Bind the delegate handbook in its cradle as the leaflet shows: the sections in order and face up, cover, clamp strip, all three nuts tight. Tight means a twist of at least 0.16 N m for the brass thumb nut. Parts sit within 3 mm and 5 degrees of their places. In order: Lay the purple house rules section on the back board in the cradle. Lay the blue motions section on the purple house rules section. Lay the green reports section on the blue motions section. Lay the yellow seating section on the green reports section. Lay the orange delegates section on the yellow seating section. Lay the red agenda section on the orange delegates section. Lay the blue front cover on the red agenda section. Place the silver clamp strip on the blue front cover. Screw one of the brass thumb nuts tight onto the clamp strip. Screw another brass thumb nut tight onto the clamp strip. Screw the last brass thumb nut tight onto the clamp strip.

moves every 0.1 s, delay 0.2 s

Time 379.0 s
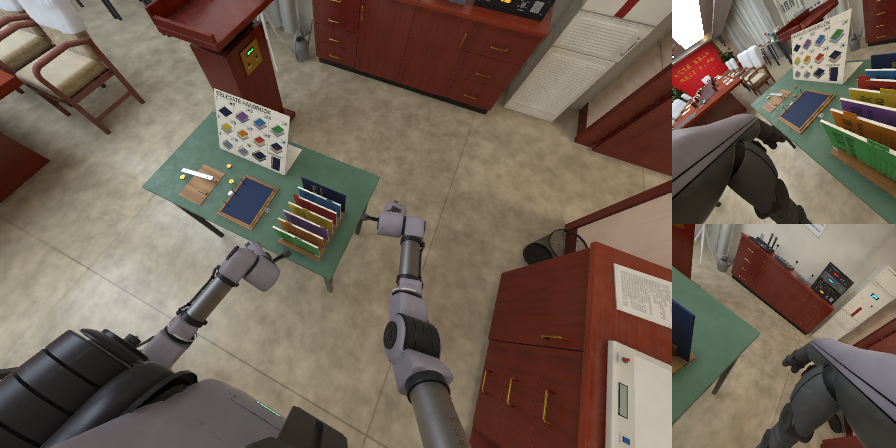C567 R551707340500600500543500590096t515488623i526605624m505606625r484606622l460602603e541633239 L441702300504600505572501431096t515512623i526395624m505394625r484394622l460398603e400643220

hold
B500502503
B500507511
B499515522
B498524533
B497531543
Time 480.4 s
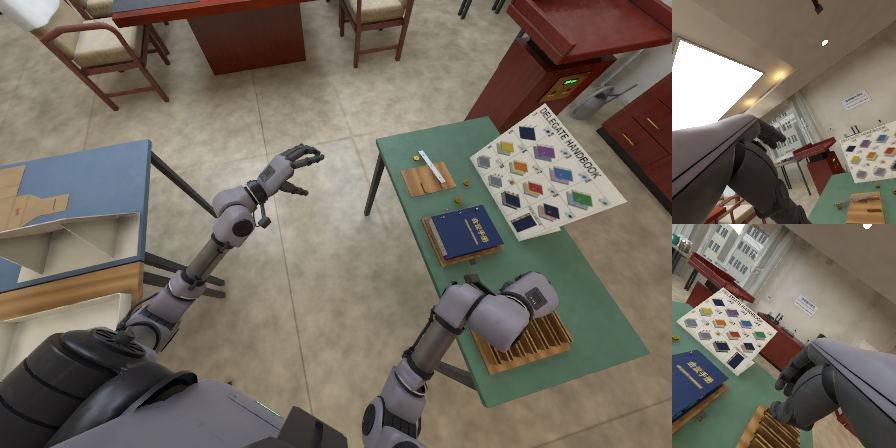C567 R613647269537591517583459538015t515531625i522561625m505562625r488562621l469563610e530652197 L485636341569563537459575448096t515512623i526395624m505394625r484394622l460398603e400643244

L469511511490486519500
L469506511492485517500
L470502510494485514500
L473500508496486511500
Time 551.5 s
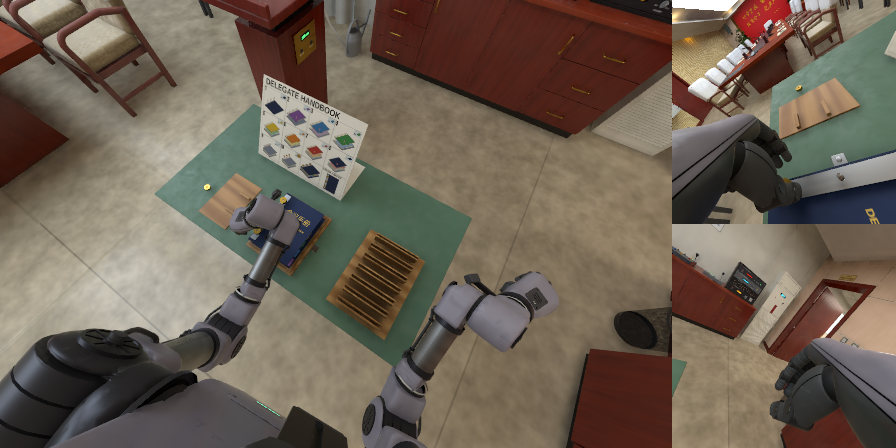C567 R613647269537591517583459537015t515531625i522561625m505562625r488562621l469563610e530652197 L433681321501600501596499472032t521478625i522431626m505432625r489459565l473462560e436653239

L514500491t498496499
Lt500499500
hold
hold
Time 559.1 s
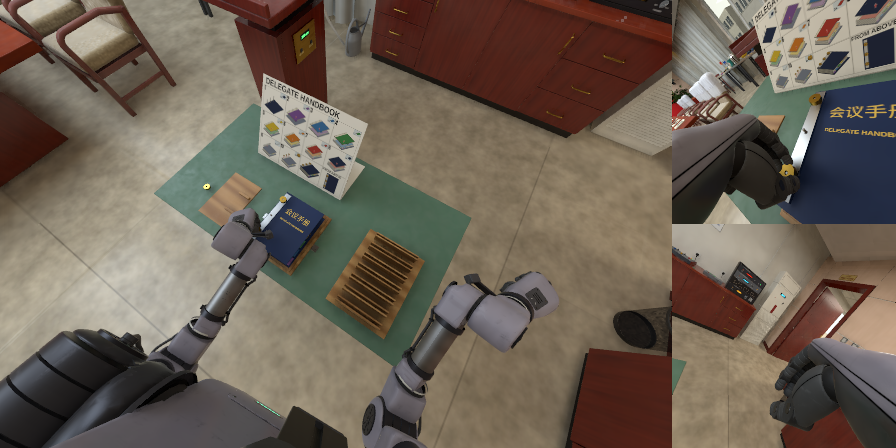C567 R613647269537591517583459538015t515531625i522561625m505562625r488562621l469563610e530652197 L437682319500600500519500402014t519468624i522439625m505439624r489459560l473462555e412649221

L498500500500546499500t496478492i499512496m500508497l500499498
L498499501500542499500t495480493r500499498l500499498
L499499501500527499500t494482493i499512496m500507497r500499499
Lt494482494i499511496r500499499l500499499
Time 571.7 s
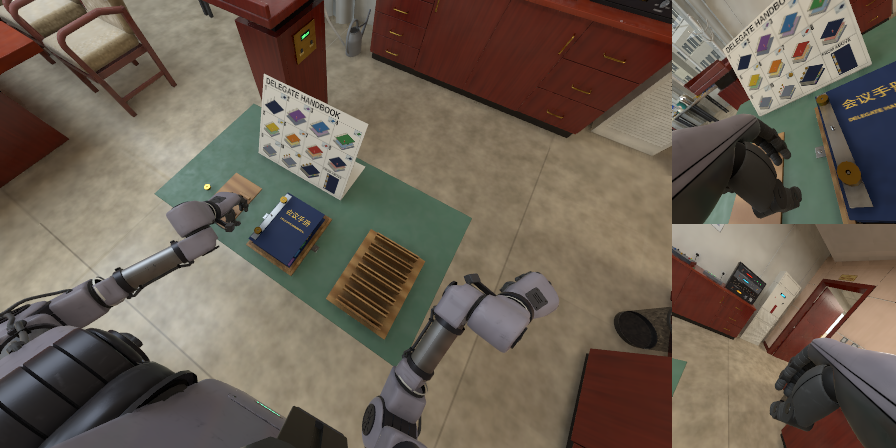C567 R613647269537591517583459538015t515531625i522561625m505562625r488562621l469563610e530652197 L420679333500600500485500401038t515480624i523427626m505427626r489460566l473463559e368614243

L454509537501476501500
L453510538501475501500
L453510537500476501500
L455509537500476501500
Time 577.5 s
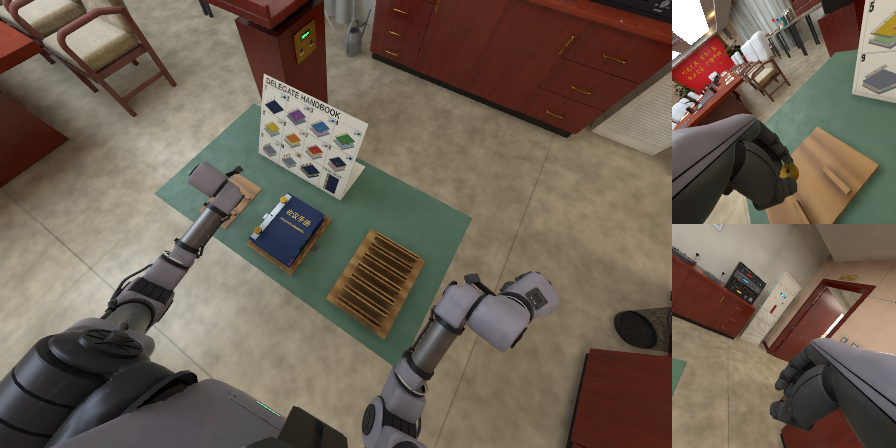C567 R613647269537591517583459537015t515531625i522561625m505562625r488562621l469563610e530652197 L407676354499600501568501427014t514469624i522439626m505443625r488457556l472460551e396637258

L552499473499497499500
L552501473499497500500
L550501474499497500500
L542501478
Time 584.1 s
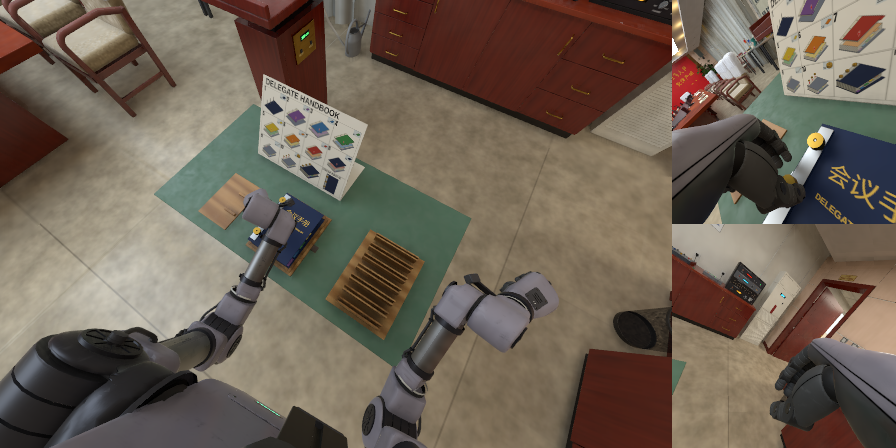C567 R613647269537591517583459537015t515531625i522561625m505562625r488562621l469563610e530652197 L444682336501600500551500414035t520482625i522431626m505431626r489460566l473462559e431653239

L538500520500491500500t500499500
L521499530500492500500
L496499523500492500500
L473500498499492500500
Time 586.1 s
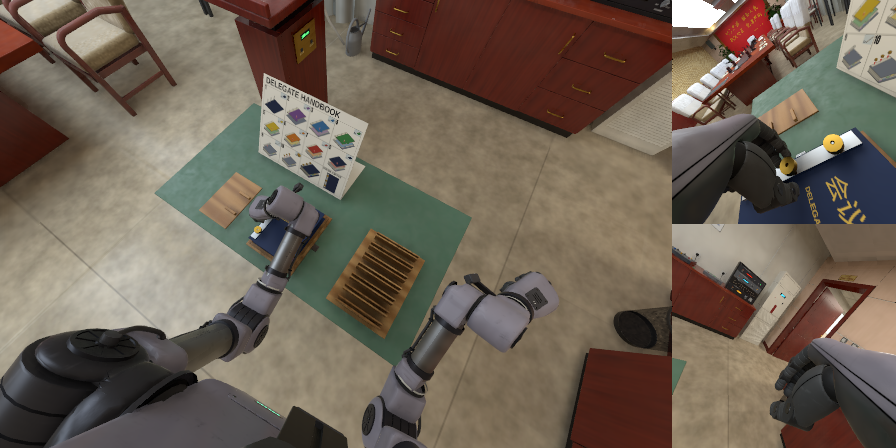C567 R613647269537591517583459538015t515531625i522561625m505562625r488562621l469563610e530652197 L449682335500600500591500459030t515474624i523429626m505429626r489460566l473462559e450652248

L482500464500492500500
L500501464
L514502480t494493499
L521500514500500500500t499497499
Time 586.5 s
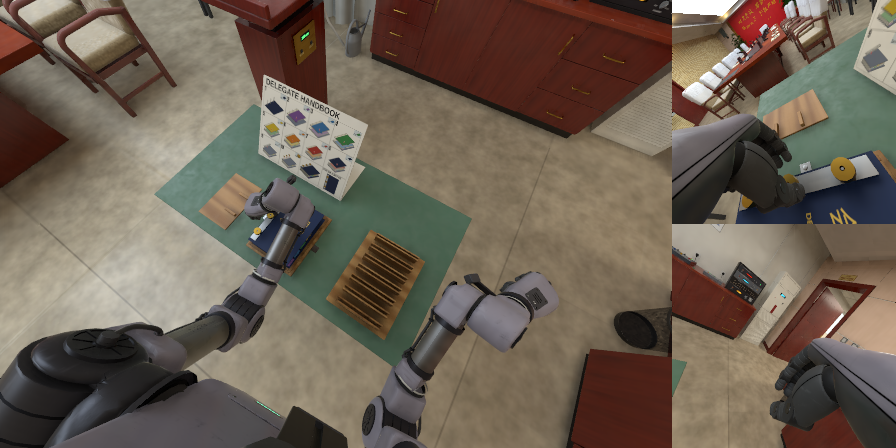C567 R613647269537591517583459537015t515531625i522561625m505562625r488562621l469563610e530652197 L443681334501600501596499470034t520481625i522431626m505431626r489460566l473462559e445652249

L518499539t500499500
L500499536t501501500
L484499516
L478501484
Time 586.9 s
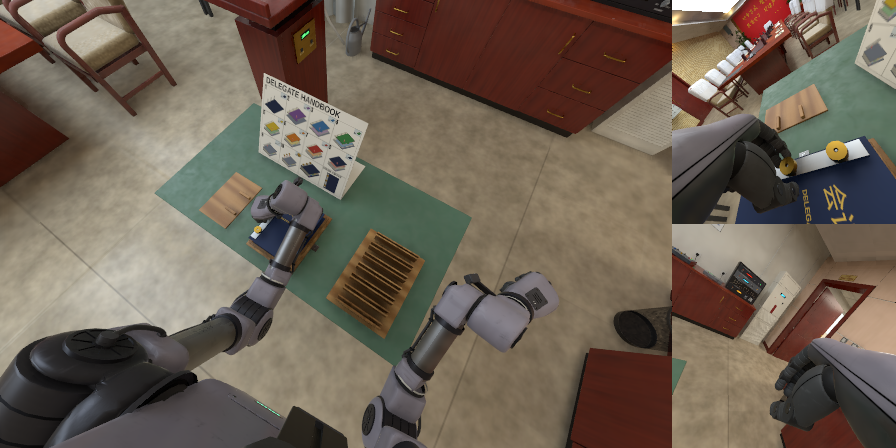C567 R613647269537591517583459538015t515531625i522561625m505562625r488562621l469563610e530652197 L449682335500600500596500472030t515474624i523429626m505429626r489460566l473462559e451651251

L483500464
L501501465
L514502476t494493499
L515500492
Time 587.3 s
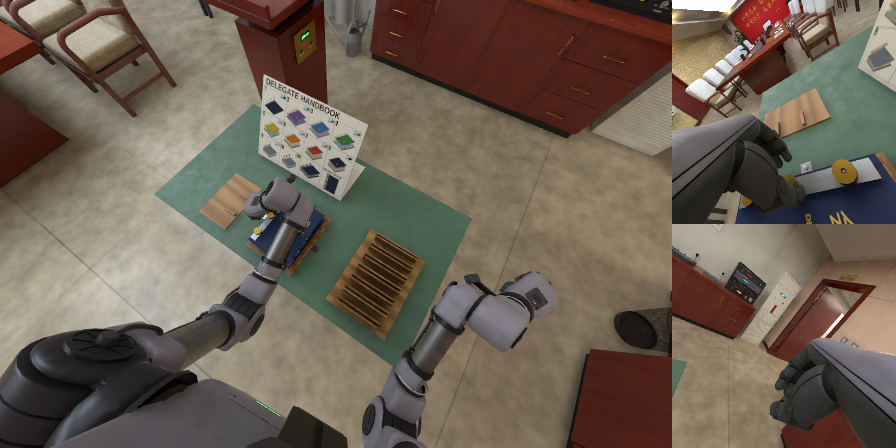C567 R613647269537591517583459537015t515531625i522561625m505562625r488562621l469563610e530652197 L443681334501600501596499472035t520481625i522431626m505431626r489460566l473462559e445652249

hold
hold
hold
L506500522
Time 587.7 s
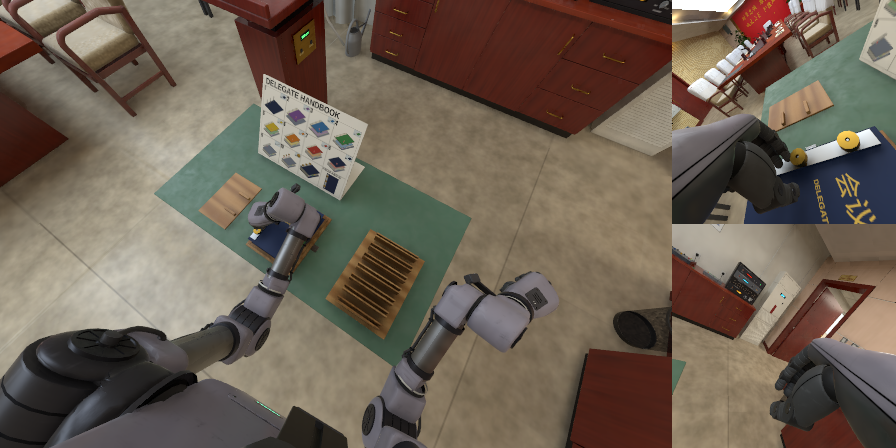C567 R613647269537591517583459537015t515531625i522561625m505562625r488562621l469563610e530652197 L447682328501600500596500472029t515475624i522431626m505431626r489460566l473462559e450652244

L510501541
L499499538500500500500t501500500
L485499516
L477501484
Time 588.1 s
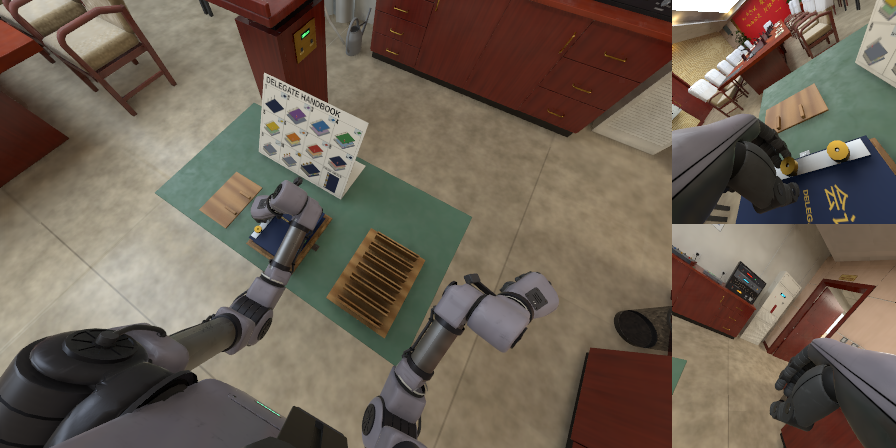C567 R613647269537591517583459538015t515531625i522561625m505562625r488562621l469563610e530652197 L449682335500600500596500472030t514475624i523430626m505430626r489460566l473462559e451651252

L483501463
L501501464t497499500
L515502480t494492499
L521500514t498497500
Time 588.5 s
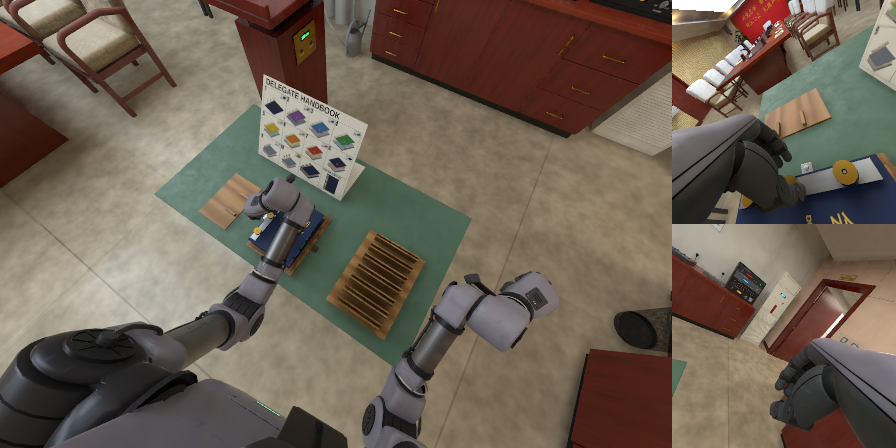C567 R613647269537591517583459537015t515531625i522561625m505562625r488562621l469563610e530652197 L443681333501600500596499472035t522482625i522431626m505431626r489460566l473462559e445652249

L517499539
L499499536
L484499517
L477500485
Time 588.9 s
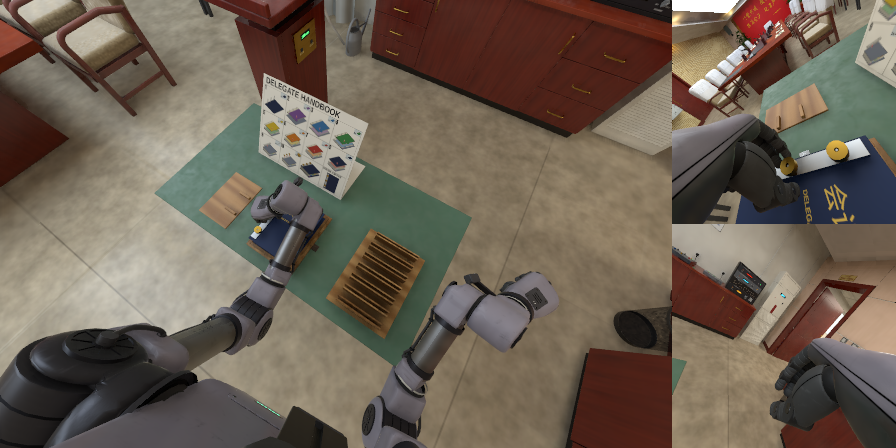C567 R613647269537591517583459538015t515531625i522561625m505562625r488562621l469563610e530652197 L449682335500600499596500472030t515475625i523429626m505429626r489460566l473462559e451651251

L483500464
L501502464t498499499
L514502478t494492498
L521500513t498496499
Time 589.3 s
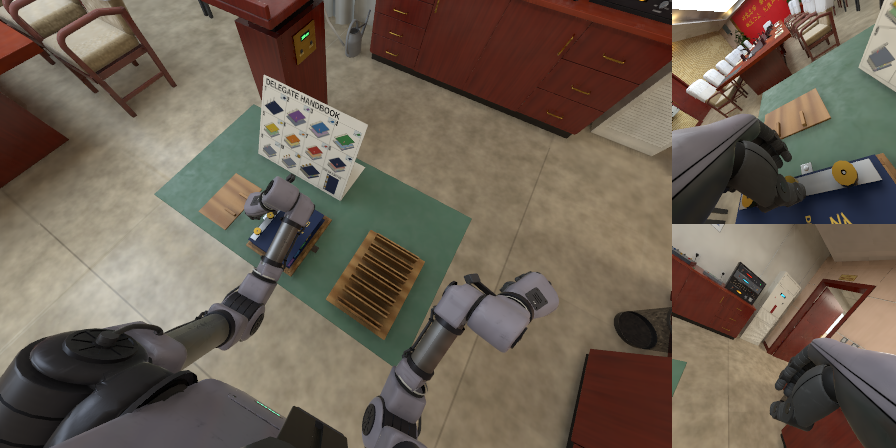C567 R613647269537591517583459537015t515531625i522561625m505562625r488562621l469563610e530652197 L443681334501600500596499472035t521482626i522431626m505431626r489460566l473462559e445652249

L518499539t500499500
L500499536
L483499516t500501500
L478501484
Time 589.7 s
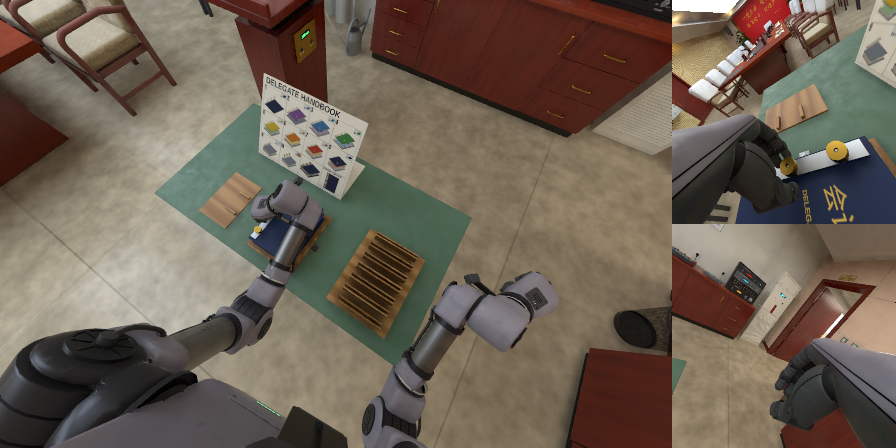C567 R613647269537591517583459538015t515531625i522561625m505562625r488562621l469563610e530652197 L449682335500600499596500472030t515474624i523430626m505429626r489460566l473462559e451651252

L483501463
L501501464
L514502479t494492499
L521500514t498496500
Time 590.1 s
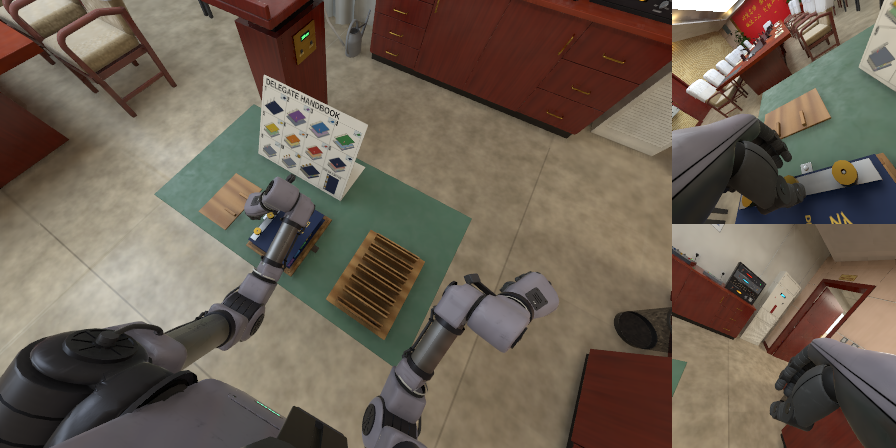C567 R613647269537591517583459537015t515531625i522561625m505562625r488562621l469563610e530652197 L443681334501600500596499472035t521482625i522431626m505431626r489460566l473462559e445652249

L518499539t500499500
L500499537
L483499516
L477501484
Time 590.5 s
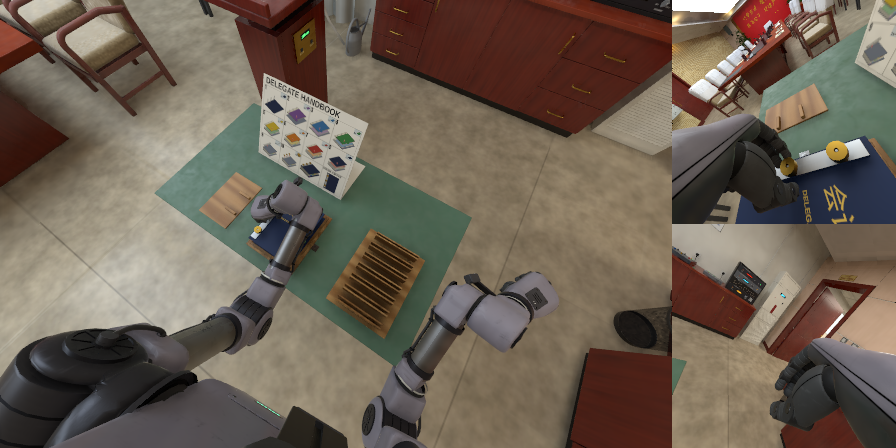C567 R613647269537591517583459538015t515531625i522561625m505562625r488562621l469563610e530652197 L449682335500600499596500472030t514474624i523430626m505429626r489460566l473462559e451651252

L483501463
L501501464
L514503478t494493499
L521501513t498496500
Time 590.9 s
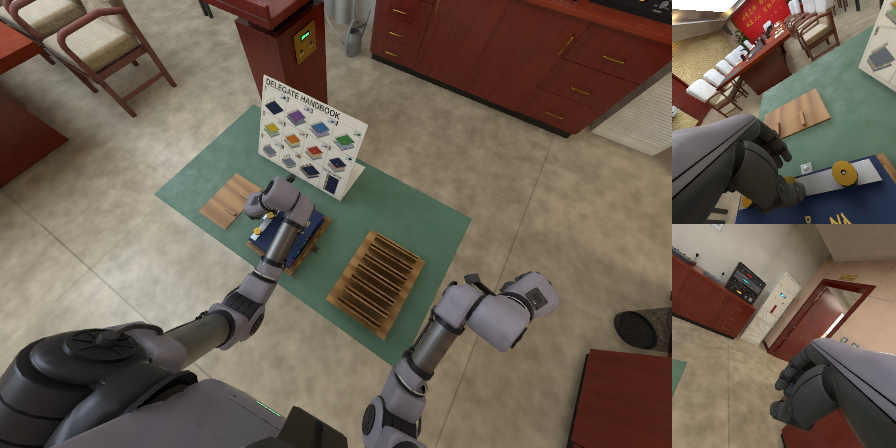C567 R613647270537591517583459537015t515531625i522561625m505562625r488562621l469563610e530652197 L443681334501600501596499472035t522481625i522431626m505431626r489460566l473462559e445652249

L518499539t499499500
L499498536
L483499516
L477501484
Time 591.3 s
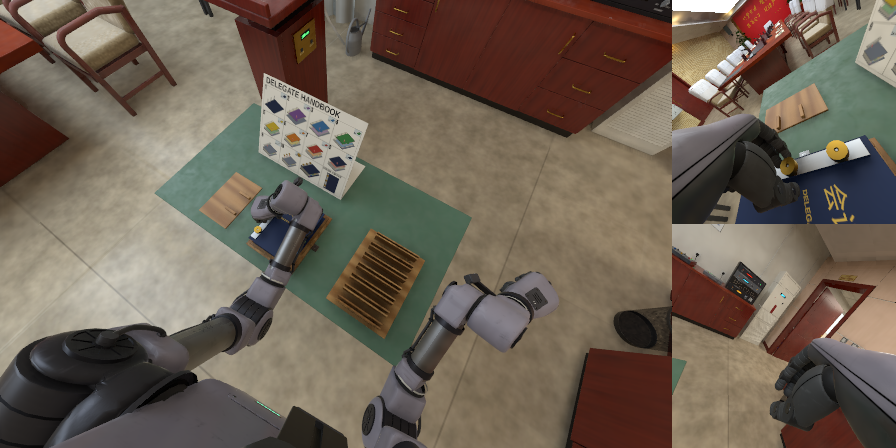C567 R613647269537591517583459538015t515531625i522561625m505562625r488562621l469563610e530652197 L449682335500600499596500472030t515474625i523429626m505429626r489460566l473462559e451651251

L483501464
L501501464
L514502477t494493499
L521500513t498496499
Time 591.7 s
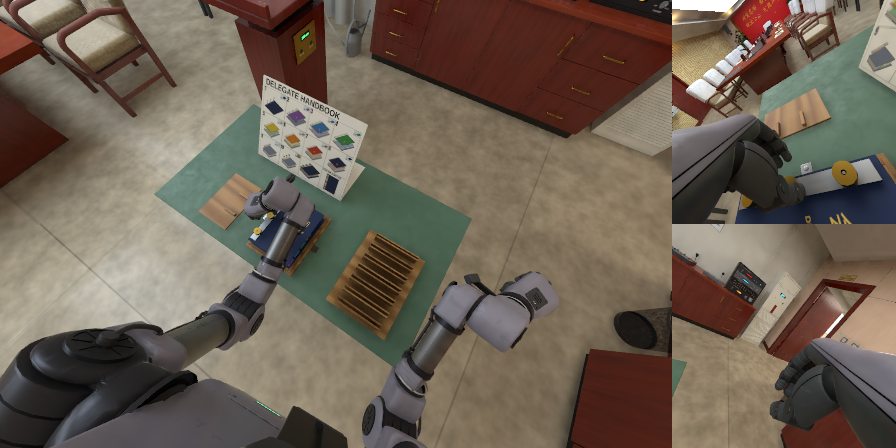C567 R613647270537591517583459537015t515531625i522561625m505562625r488562621l469563610e530652197 L443681334501600501596499472035t521481625i522431626m505431626r489460566l473462559e445652249

L518499540t500499500
L499499537
L483499516
L477501484
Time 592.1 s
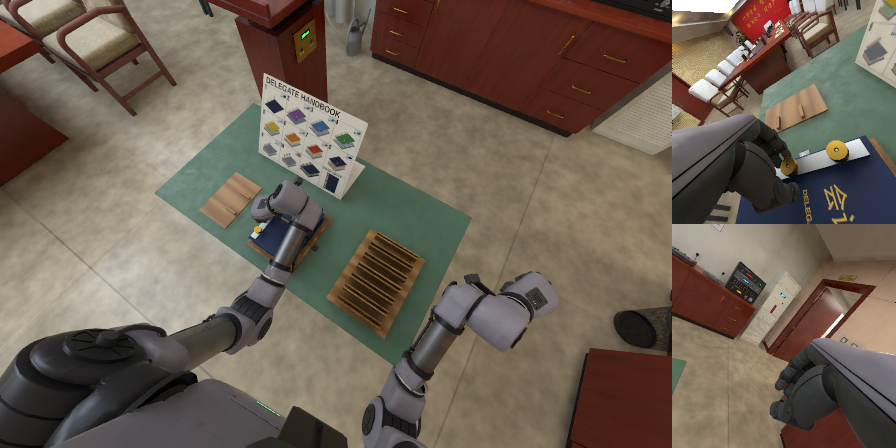C567 R613647269537591517583459538015t515531625i522561625m505562625r488562621l469563610e530652197 L449682335500600499596500472030t514474624i523429626m505429626r489460566l473462559e451651252

L483501463
L501501464
L513503475t494494499
L514501502t497496499
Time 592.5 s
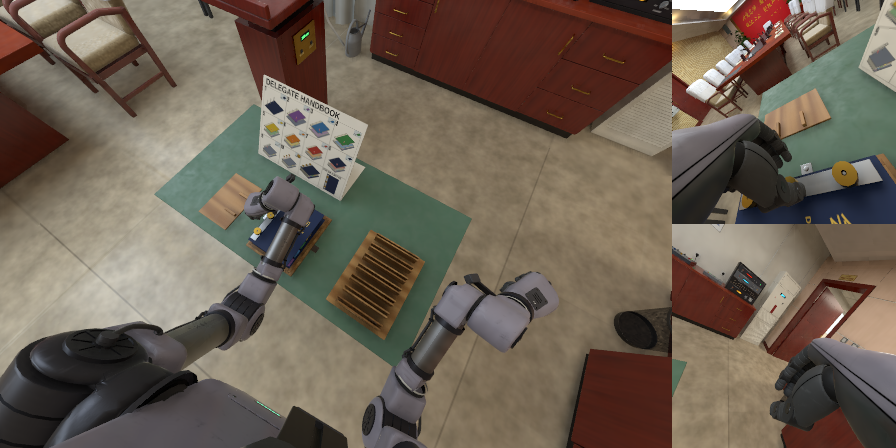C567 R613647270537591517583459537015t515531625i522561625m505562625r488562621l469563610e530652197 L443681334501600501596499472034t522481625i522431626m505431626r489460566l473462559e445652249

L508499522t499499500
L501499520
hold
hold
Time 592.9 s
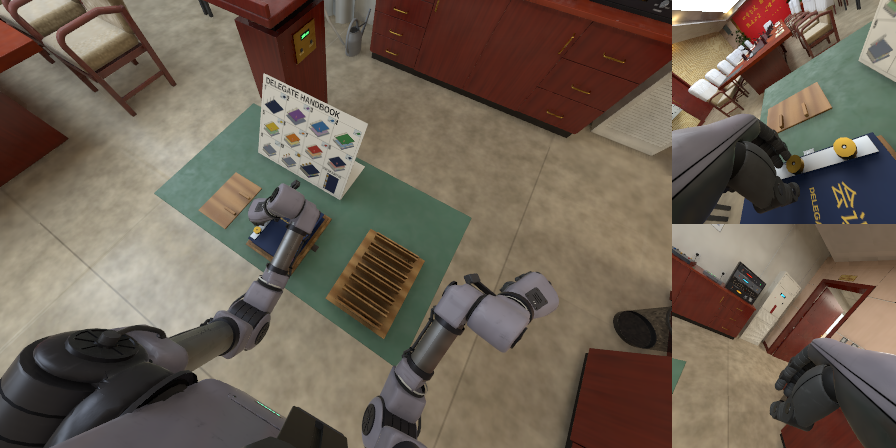C567 R613647269537591517583459537015t515531625i522561625m505562625r488562621l469563610e530652197 L447682332500600500596500472029t515474624i523430626m505431626r489460566l473462559e449652248

hold
L499500500t501497500i500502500m500502500
L498501501501500500500t501494500i499506500m500506500
L498502500t500494500
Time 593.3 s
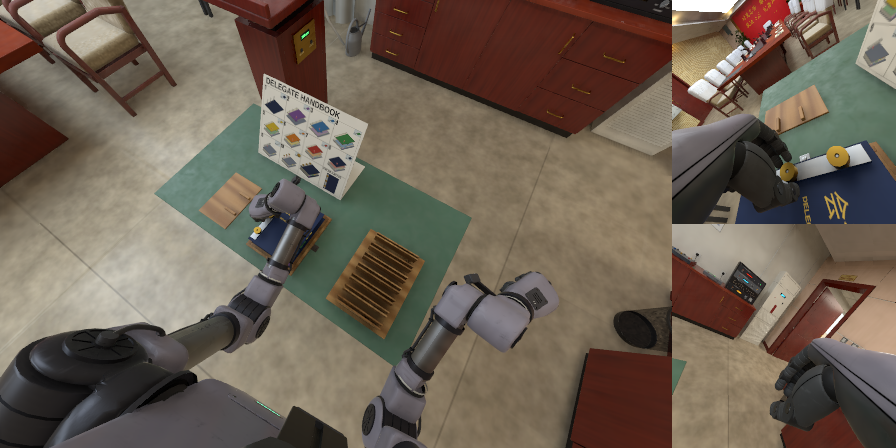C567 R613647269537591517583459538015t515531625i522561625m505562625r488562621l469563610e530652197 L447682334500600500596500472028t514475625i522431626m505431626r489460566l473462559e449651250

L499502500500503500500t500495500i499506500m500506500
L500501500500518500500t500494498i500502499m500502499
L500501500500535500500t501482494i499507497m500507496r500500498l500500498
L499501499500544500500t503472488i499512495m500512493r500500497
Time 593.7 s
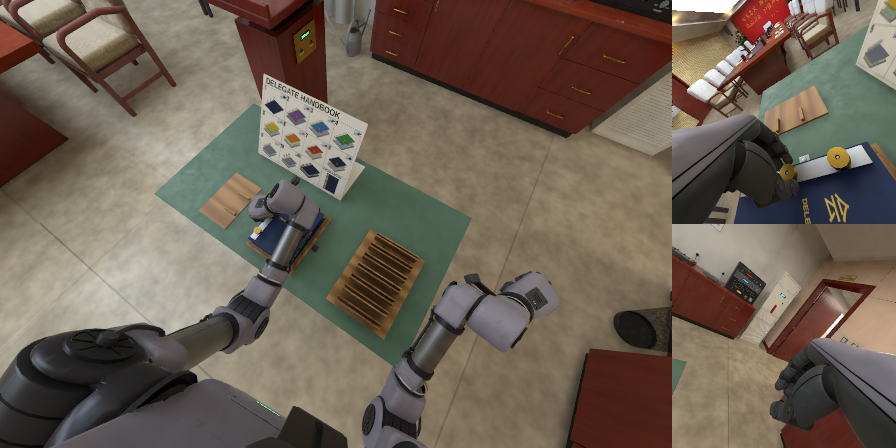C567 R613647269537591517583459538015t515531625i522561625m505562625r488562621l469563610e530652197 L446682334500600500596500471019t515471625i522437626m505437626r489460566l473462559e449651249

L499500499501546500500t502470487i499515495m500513494r500500497l500500497
L499500501501546500500t502465483i498519493m500515493r500500497
L499499501501546500500t502462481i498521491m500515492r500500497l500500498
L499499502500546499500t502464482m500515493r500500497l500500498
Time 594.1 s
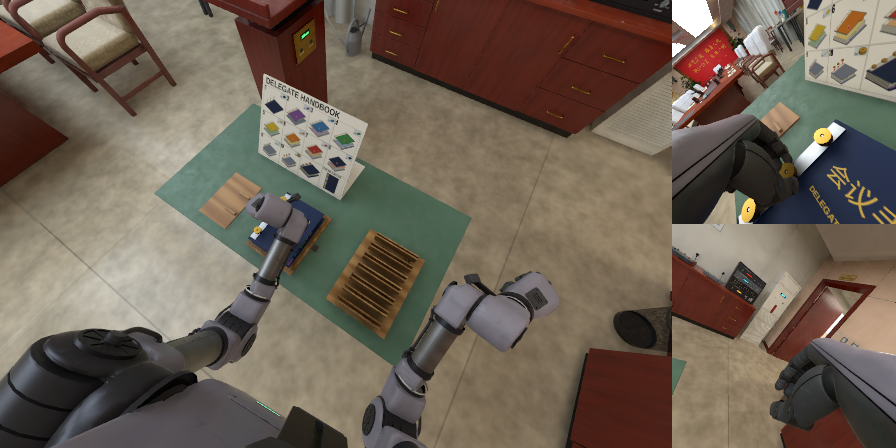C567 R613647269537591517583459538015t515531625i522561625m505562625r488562621l469563610e530652197 L446682334500600500566500425015t517468624i522437625m505439624r489460563l473462557e440653239

L500499502500543499500t501466483i498520492m500514493r500500497l500500498
L500499501501529499500t500467484i499518493m500512494r500499497l500499498
L501499501501512499500t497469486i499517494m500510495l500499498
Lt495472488i499517494m500509496r500499498l500499498
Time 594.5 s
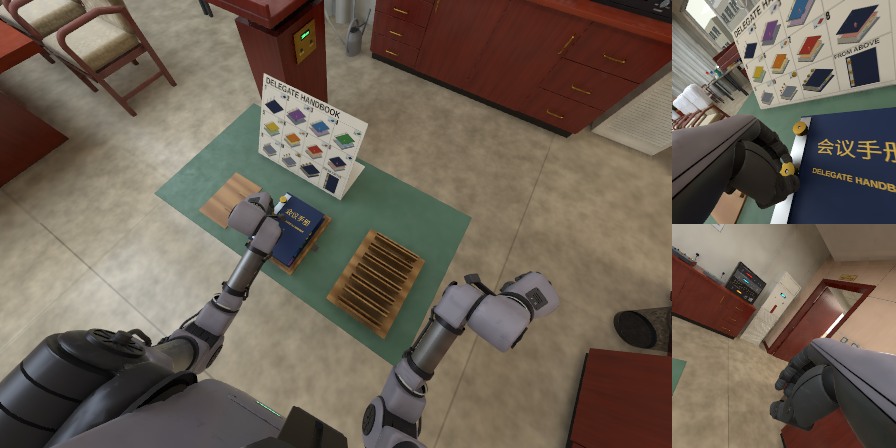C567 R613647269537591517583459538015t515531625i522561625m505562625r488562621l469563610e530652197 L446682334500600499509499400014t520468624i522437625m505441624r489460559l473462554e420651235

Lt495473488i499516494m500509496r500499498l500499498
Lt497480492i499512496m500506497r500499499
Lt499493498i500504499m500502499r500500501l500500501
L502498501t501500500i500499500m500500499
L502497501m500499500r500501501
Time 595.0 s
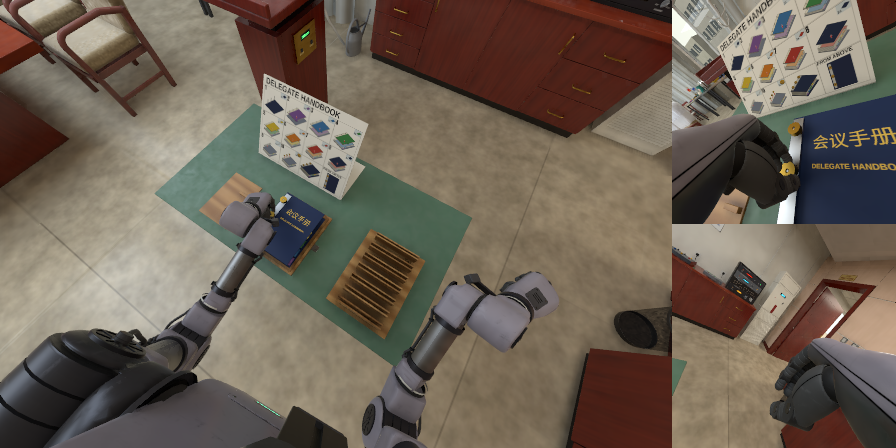C567 R613647269537591517583459538015t515531625i522561625m505562625r488562621l469563610e530652197 L446682334500600500499500400015t520468624i522436625m505440624r488458556l472460551e416650235

L502496501500499500500t499500500
L502496501500492500500t499500500i500500499m500499500
L502498501500486500500t495494499i500503499m500501500r500501508l500502507
L502501500500489500500t498477492i499511497m500510496r500501506l500501505
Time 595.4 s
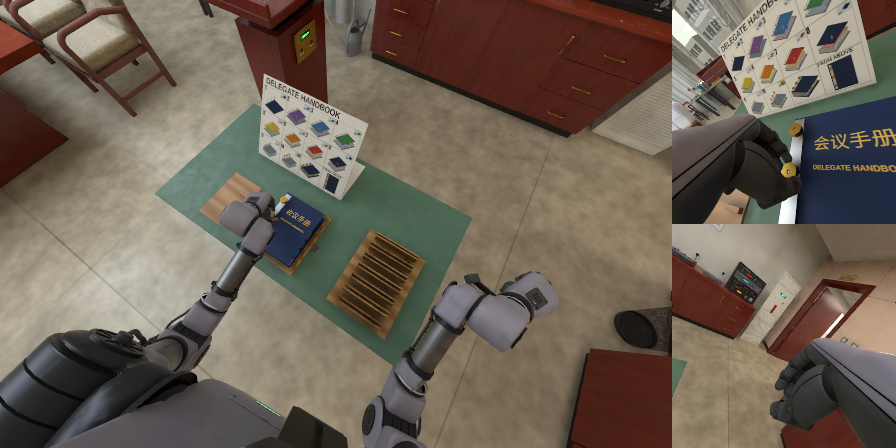C567 R613647269537591517583459538015t515531625i522561625m505562625r488562621l469563610e530652197 L446682334500600500501500400019t520470624i522435625m505438624r488459557l472461553e416650235

L500503500500495500500t502463482i498519494m500517492r500499502l500500501
Lt505460479i498519493m500520490r500500497
L499504500500501500500t505465482i499515494m500518491r500500497l500500498
L499506500500508501500t503469483i499513494m500516492r500500497l500500498
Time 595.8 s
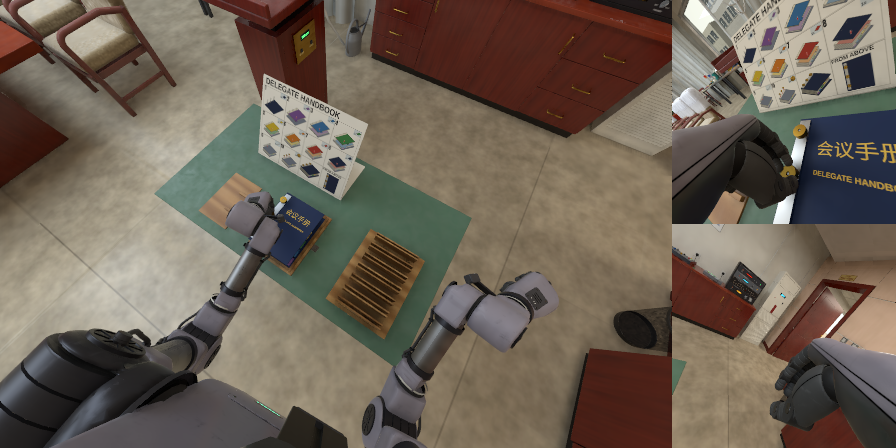C567 R613647269537591517583459537015t515531625i522561625m505562625r488562621l469563610e530652197 L447681334501600501513501401007t517463622i522441624m505439624r489459562l473462556e422652235

L499506499500516501500t503468482i499514494r500499497l500500498
L500506499499520500500t503467482m500517492l500499498
L500506499499520500500t502466481i499515494m500517491r500499498l500499498
L500506499500520500500
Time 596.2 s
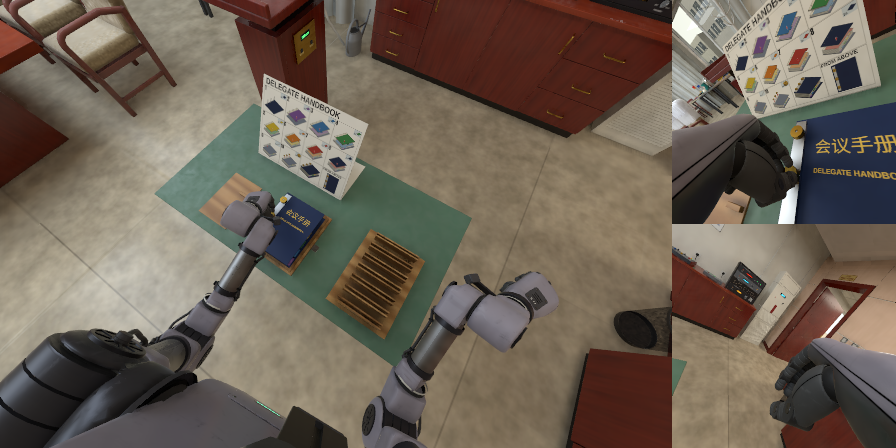C567 R613647269537591517583459538015t515531625i522561625m505562625r488562621l469563610e530652197 L447681334500600501499501400007t519462622i522441624m505440624r488459558l473462554e418651235

L500506499500521500500t501468482i499514494m500516492r500499499l500499498
L500506499500522500500t501469483i499513494m500515492r500499499
L500506499500520500500t500470484i499512495m500514493
L500506498499513500500t499471485
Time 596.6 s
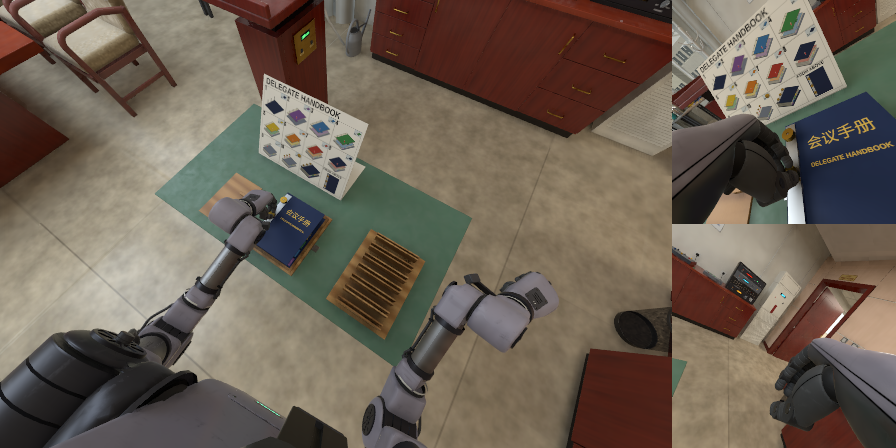C567 R613647269537591517583459538015t515531625i522561625m505562625r488562621l469563610e530652197 L447681334501600501471501404007t521463622i521442623m505441624r488458557l472460552e406647237

Li499511496m500513493
L501506498
L501506498500501501500
hold
